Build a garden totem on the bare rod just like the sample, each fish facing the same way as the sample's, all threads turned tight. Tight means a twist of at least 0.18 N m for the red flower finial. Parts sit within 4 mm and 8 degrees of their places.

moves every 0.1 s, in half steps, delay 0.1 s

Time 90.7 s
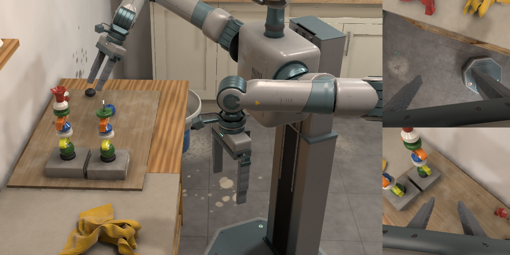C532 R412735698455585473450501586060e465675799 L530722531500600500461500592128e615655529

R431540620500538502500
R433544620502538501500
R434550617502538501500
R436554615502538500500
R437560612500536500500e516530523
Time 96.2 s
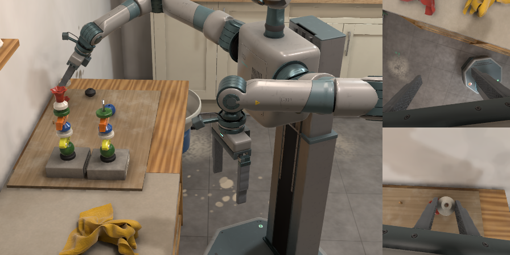C532 R374761751447585505510500600043e468688807 L529722531500600500461500592128e615655529

R561436380500470500500e484468475
R561436380500470498500
R561436382500470498500
R563434381500470498500
R561434382500470500500e478458462
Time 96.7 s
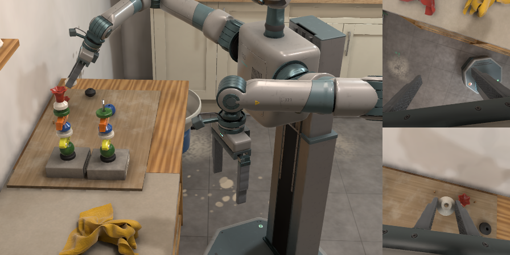C532 R386748726447585494488500599043e465681801 L529722531500600500461500592128e615655529

R561434382498470500500e476454454
R561434382498470500500e475452449
R563434381500470500500e474454445
R563436381500470500500e475452440
R563436381500470500500e476450438
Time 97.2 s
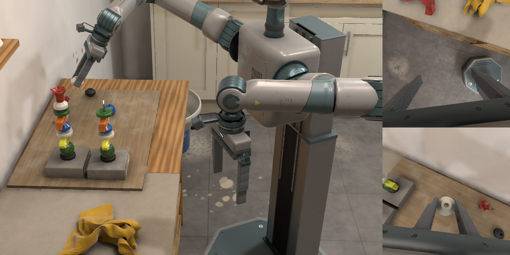C532 R397736703449585484469500595043e461674794 L529722531500600500461500592128e615655529

R562436384500470498500e477450434
R564434383500470498500e478450429
R564434383500470498500e480452427
R564434383498470500500e483452422
R562434384498470500500e485454421
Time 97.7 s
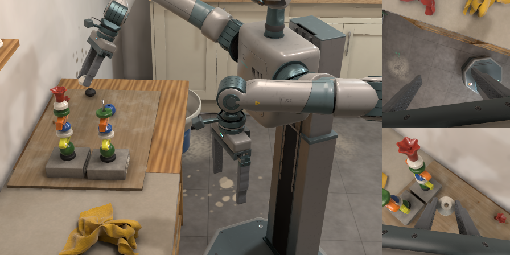C532 R410723678454585474450500586043e457663780 L529722531500600500461500592128e615655529

R562434384498470500500e486456417
R564438383498470500500e486458413
R567450380498470500500e487462408
R565466381498470500500e487472406
R556496402500476500500
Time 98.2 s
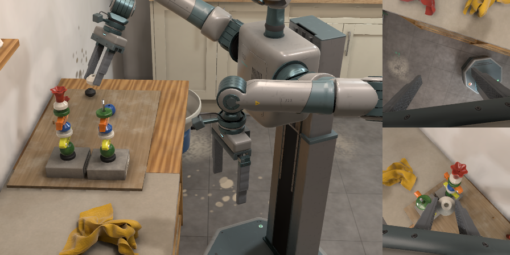C532 R424709651462585464431500572043e453652758 L529722531500600500461500592128e615655529

R540520430500482500500
R524528463
hold
hold
hold
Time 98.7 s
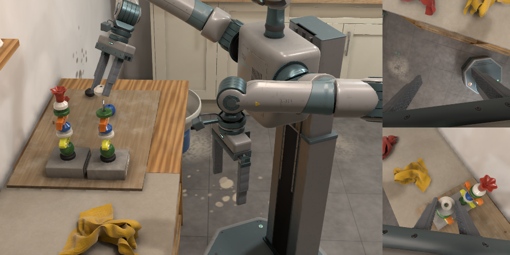C532 R431712638466585460424500565043e451652751 L529722531500600500461500592128e615655529

hold
hold
hold
hold
R500498506
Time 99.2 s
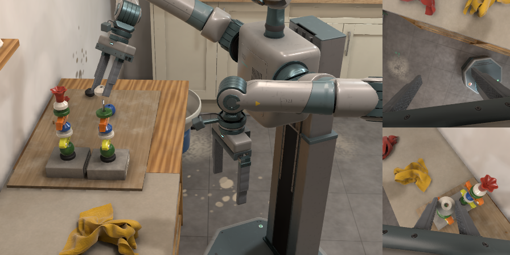C532 R431712638466585460424500565043e451652751 L530722531500600500461500592128e615655529

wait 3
R501498504
hold
hold
R503510505
R506520507
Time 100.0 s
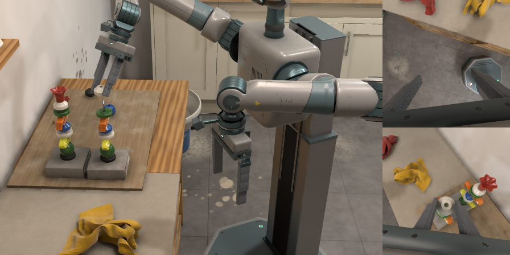C532 R431712639466585460424500565043e451653751 L530722531500600500461500592128e615655529

R506526507
R503524505
R501524504
R501528504
R501540504e491518498
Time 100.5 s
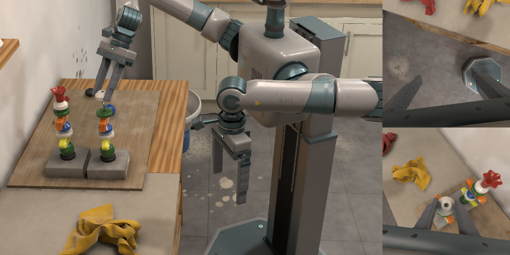C532 R431717639466585460424500565043e450655751 L529722531500600500461500592128e615655529

R503548503e489522497
R503546503e491518496
R501536504
R501520504
hold
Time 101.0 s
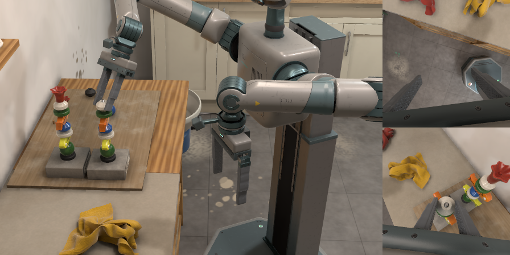C532 R431727639466585460424500565043e448659751 L529722531500600500461500592128e615655529

hold
hold
R501498504500500500523
hold
hold
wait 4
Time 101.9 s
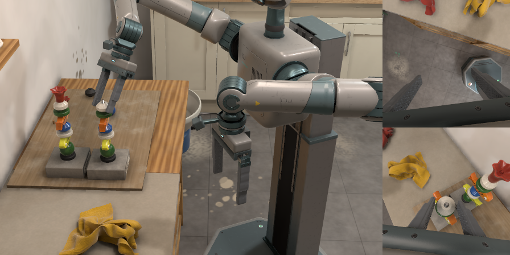C532 R431727639466585460424500565066e448659751 L530722531500600500461500592128e615655529

R502498501
R505496505
R523488527
R541480556
R543482590
R528490613500502498500e528506604
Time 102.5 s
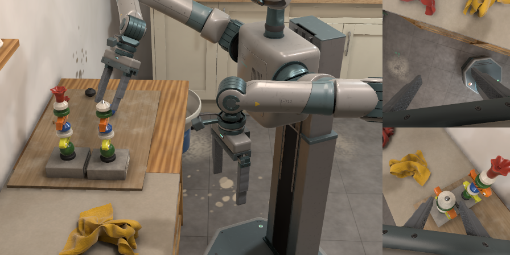C532 R436725646465585460424500565066e450658758 L529722531500600500461500592128e615655529

R491512620501502498500
R457530616503504495506
R434544609505504495500
R425550605507504494500
R423550606509506494500e520548573
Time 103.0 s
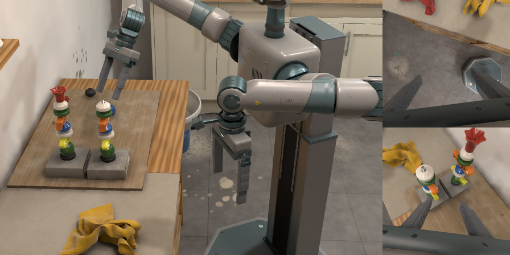C532 R430729667467586462425501567072e454664776 L529722531500600500461500592128e615655529

R425548605508506492500e522540563
R426548607510508489500
R426548607512510489500
R426550607513512486500
R426550607513514484500
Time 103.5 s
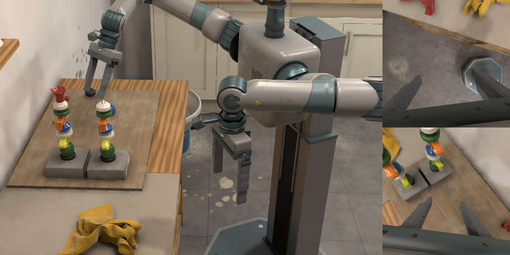C532 R414740689471591469429501570072e459674790 L530722531500600500461500592128e615655529

R426548607513514484500e504524516
R428550607515514484500e500518506
R428548607515514484500e496514499
R428548607515514484500
R428548607515514484500
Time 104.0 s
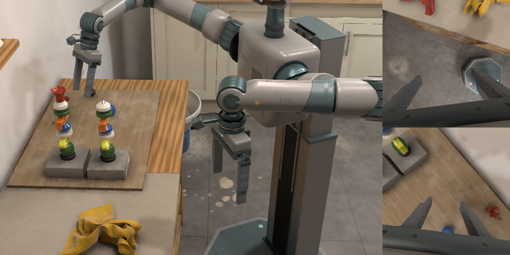C532 R398751711480596480436503577072e460679794 L529722531500600500461500592128e615655529

R428548607515514484500
R428548607515514484500
R428546607515514484500e469516460
R428546607517514484500e467514450
R431544604515514484500
